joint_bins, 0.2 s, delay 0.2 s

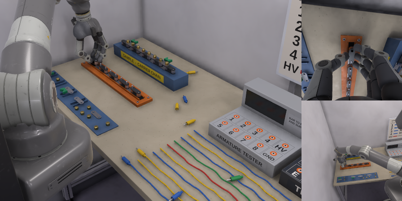R joints -45 66 -16 51 -10 72 28, 668 451 852, 10 -3 -99, 97 -24 11, 13, tips 0 -19 176, 30 13 177, 0 17 178, -30 13 177. Torso joints 748. Camera -289 -621 1557, 65 52 -55, 61 -79 -3

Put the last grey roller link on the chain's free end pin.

128 128 128 129 128 127 128 0 128 128 128 128 128 128 128 128 128 128 128 128 128
